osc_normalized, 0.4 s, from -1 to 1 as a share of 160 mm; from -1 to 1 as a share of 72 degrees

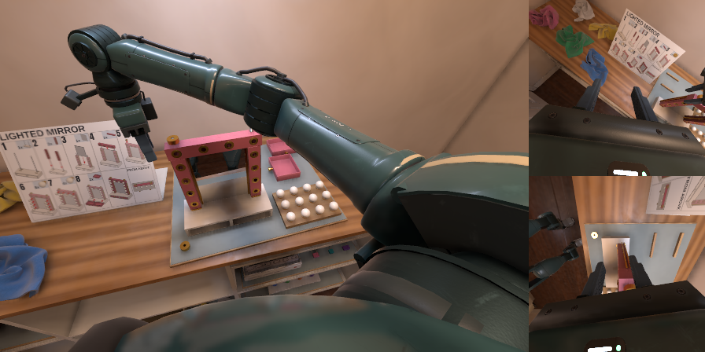R 575 -50 311, 0 0 -100, 99 -11 0, 43. L 461 272 491, 70 6 -71, 9 -100 0, 54. Base. Head -35 44. Camera 97 -47 607, 59 -41 -70, -57 -82 0

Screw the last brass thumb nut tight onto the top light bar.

[-0.336, 0.242, -0.495, -0.003, 0.002, 0.413, 0.22, 0.000, 0.000, 0.000, 0.000, 0.000, 0.000, 0.02, 0.000, 0.000, 0.000, 0.000, 0.000]
